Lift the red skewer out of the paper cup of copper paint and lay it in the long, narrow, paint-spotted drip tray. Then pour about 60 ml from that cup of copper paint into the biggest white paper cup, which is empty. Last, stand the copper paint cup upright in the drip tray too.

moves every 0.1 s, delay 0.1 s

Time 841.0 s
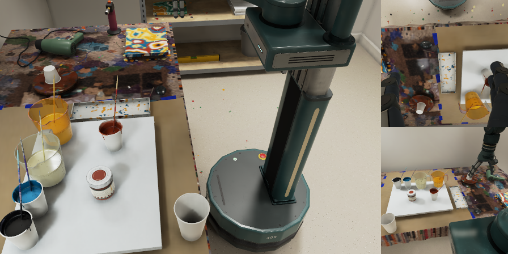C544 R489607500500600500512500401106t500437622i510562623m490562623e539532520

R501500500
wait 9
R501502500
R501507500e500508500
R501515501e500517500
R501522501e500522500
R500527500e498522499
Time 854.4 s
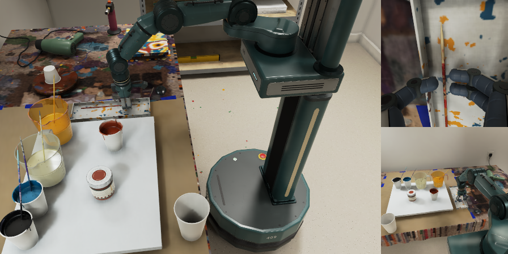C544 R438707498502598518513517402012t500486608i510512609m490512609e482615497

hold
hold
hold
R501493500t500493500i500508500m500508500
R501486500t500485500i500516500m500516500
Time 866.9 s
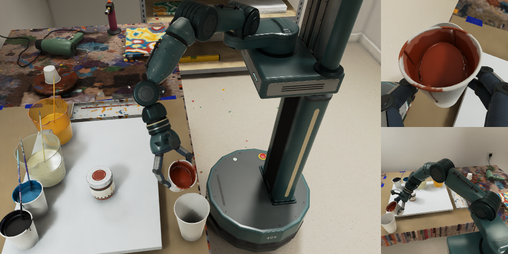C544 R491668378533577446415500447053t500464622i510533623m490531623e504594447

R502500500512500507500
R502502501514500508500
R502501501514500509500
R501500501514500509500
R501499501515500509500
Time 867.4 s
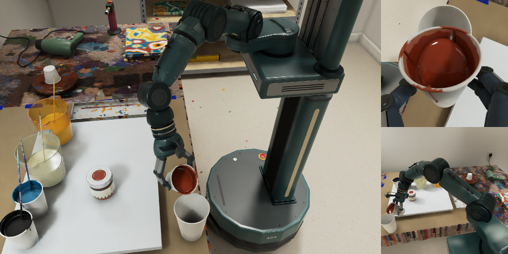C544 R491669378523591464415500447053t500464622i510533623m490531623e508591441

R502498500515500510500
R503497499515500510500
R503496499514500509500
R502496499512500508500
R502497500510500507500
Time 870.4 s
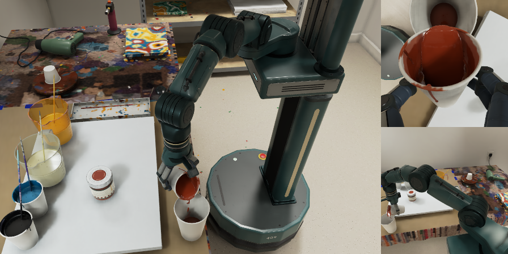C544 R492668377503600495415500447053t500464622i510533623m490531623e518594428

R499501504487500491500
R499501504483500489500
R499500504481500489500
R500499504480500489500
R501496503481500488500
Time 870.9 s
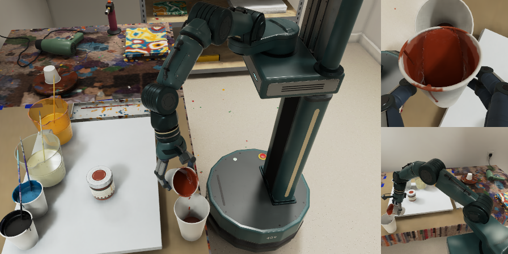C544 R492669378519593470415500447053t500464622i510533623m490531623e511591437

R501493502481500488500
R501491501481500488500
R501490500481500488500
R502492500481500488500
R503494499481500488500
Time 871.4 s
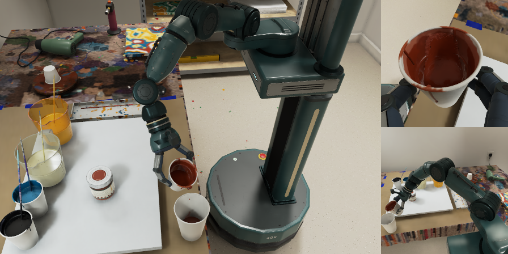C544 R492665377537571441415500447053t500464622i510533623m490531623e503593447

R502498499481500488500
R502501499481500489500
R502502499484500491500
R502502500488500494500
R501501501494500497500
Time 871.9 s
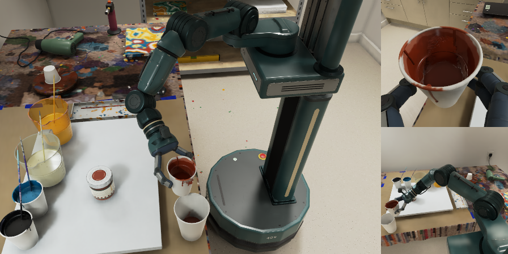C544 R493665375548541423415500447053t500464622i510533623m490531623e497604452

R501499501
R501498501499500499500
hold
R501499501
hold
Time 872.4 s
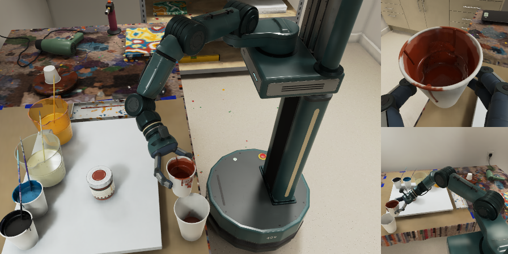C544 R493665375549537421415500447053t500464622i510533623m490531623e496607452

hold
hold
hold
hold
hold
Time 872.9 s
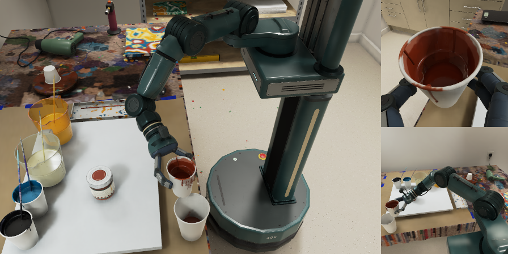C544 R493665375549537421415500447053t500464622i510533623m490531623e497607452

hold
hold
hold
hold
hold
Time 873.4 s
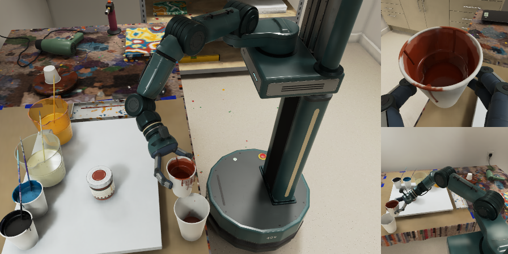C544 R493665375549537421415500447053t500464622i510533623m490531623e497607452

hold
hold
hold
hold
hold
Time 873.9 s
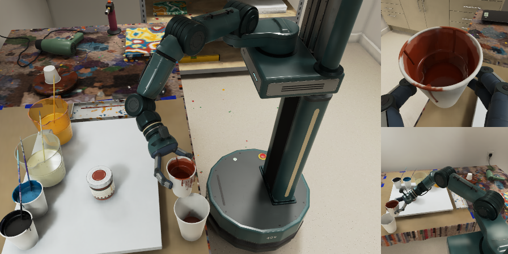C544 R493665375549537421415500447053t500464622i510533623m490531623e497607452

R500499506500501501500e500500505
R498499511500503500500e499498509
R494499520500505500500e497494514
R491499528500506500500
R487500538500509500500
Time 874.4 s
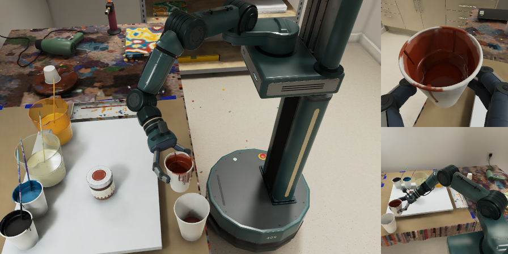C544 R491665381545537419413500452053t500464622i510533623m490531623e496605456

R484500546500511500500
R482500551500512500500
R482501553500513500500
R481502554500513500500
R481503554500513500500
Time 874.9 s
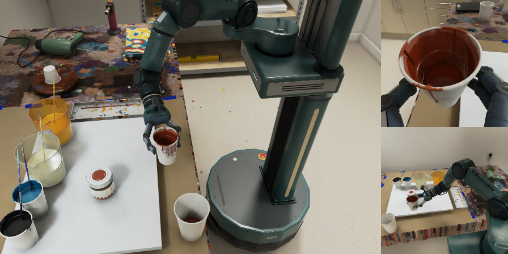C544 R481666406526537411404500472053t500464622i510533623m490531623e493598473

R481504553500513500500
R481504553500513500500
R481504553500513500500
R481505553500513500500
R481506554500513500500
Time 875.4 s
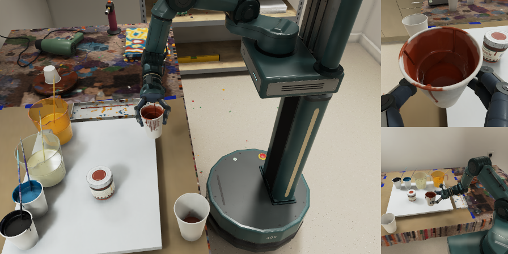C544 R469669434503537407400500496053t500464622i510533623m490531623e491595494

R481506554500513500500
R481506553500513500500
R481506552500513500500
R481508552500513500500
R481509552501513500500
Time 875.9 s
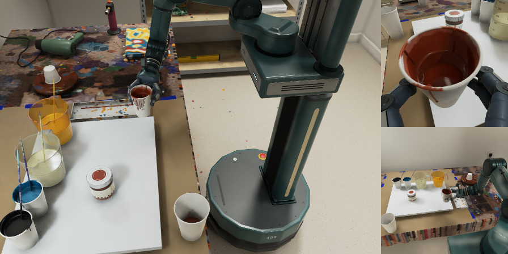C544 R458672463481537409402500521053t500464622i510533623m490531623e489597514

R481509551501513500500
R482510548500513500500
R485514540500511500500
R489518530500508500500
R494522519500505500500
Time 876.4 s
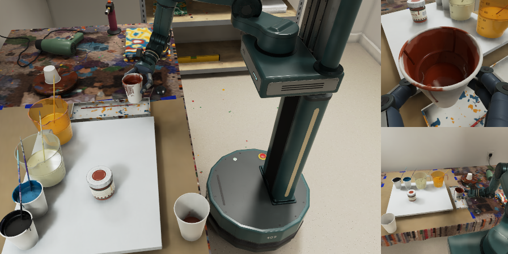C544 R448679487462537416409500542053t500464622i510533623m490531623e490603531

R498524509500503500500
R500520503
R500513500
R501505499
hold
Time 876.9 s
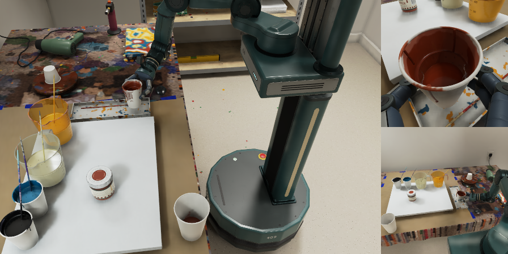C544 R446689491459537417411501545053t500464622i510533623m490531623e489614534

R501499500
hold
R501500500
R501505499
R501510499
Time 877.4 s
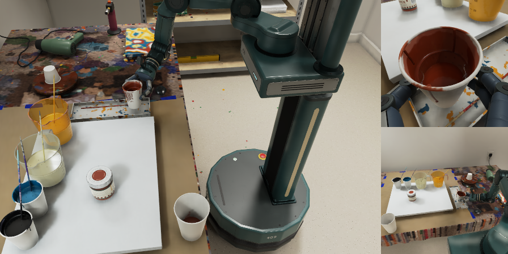C544 R446690491458537417411500545053t500464622i510533623m490531623e489615534

R501513500
R501513500
R501512500
R501509500
R501504500
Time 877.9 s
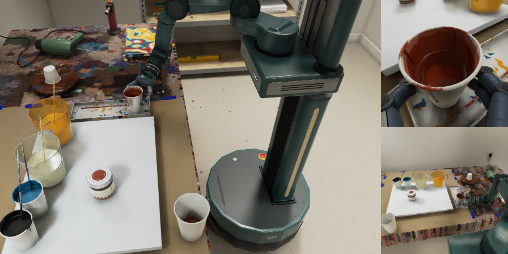C544 R446697491459537417411501545053t500464622i510533623m490531623e489622534

hold
R501500500
hold
Rt500505499
Rt500502500i500499500m500498500
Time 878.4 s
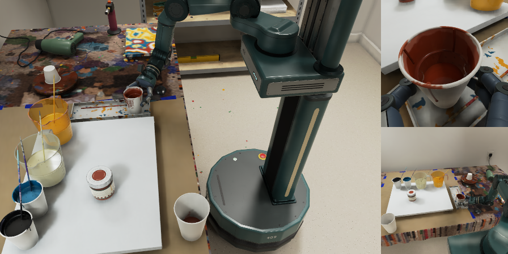C544 R446697491458537417411500545053t500464622i510533623m490531623e489622534

Rt500499500i500501500m500501500
Rt500498500i500502500m500502500
Rt500497500i500504500m500504500
Rt500496500i500505500m500505500
Rt500489500i500512500m500514500
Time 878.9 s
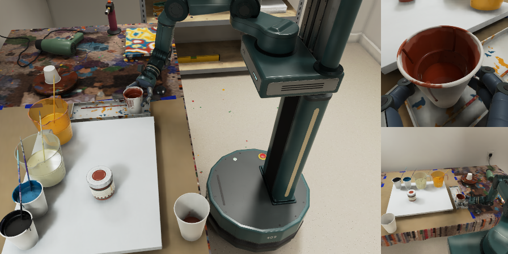C544 R446697491458537417411500545060t500461622i510536623m490534623e489622534

Rt500487500i500514500m500516500
Rt500490500
hold
hold
hold
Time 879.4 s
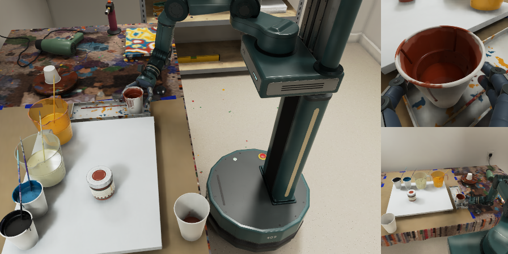C544 R446697491458537417411500545087t500448623i510550623m490550624e489622534

hold
hold
R501499500
R503496503
R506493508
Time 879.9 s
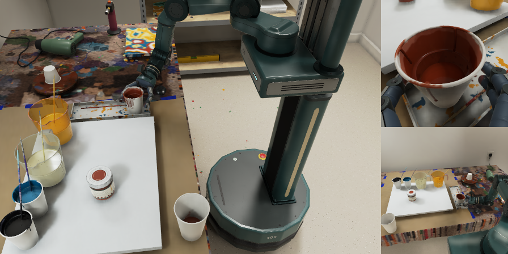C544 R447697492458537417411500545088t500448623i510550623m490550624e489621535

R509488515
R511483521
R513478524
R513476524
R513474523e517476518
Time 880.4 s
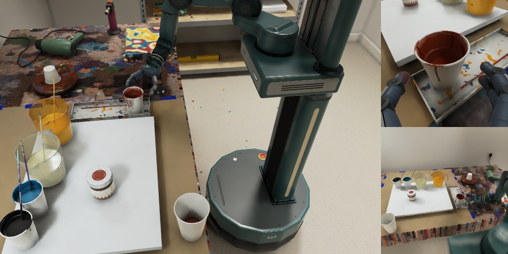C544 R452688503458537417411500545088t500448623i510550623m490550624e494612544

R512474521
R510479516
R506486509
R503494504
hold
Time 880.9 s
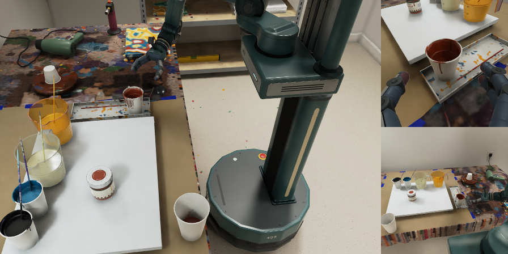C544 R456679510458537417411500545088t500448623i510550623m490550624e499604549

hold
hold
R501499499
hold
R500498497
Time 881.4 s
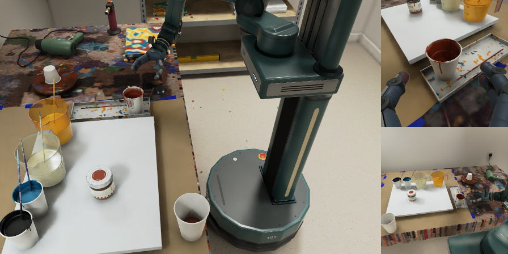C544 R456679510458537417411501545088t500448623i510550623m490550624e499604549

hold
hold
hold
hold
hold
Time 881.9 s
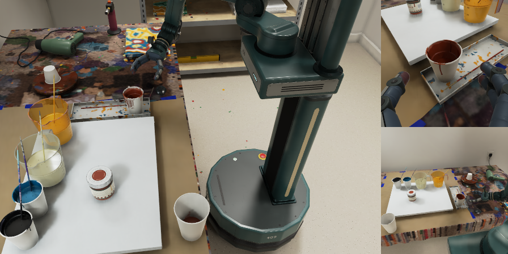C544 R456678510458537417411500545088t500448623i510550623m490550624e499604549

hold
hold
hold
hold
hold
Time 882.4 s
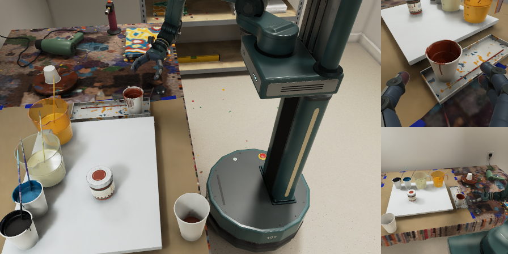C544 R456678510458537417411501545088t500448623i510550623m490550624e499604549

hold
hold
hold
hold
hold
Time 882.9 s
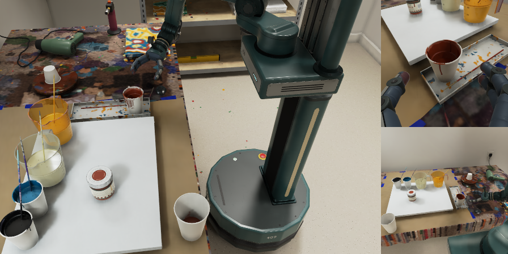C544 R456678510458537417411501545088t500448623i510550623m490550624e499604549

done
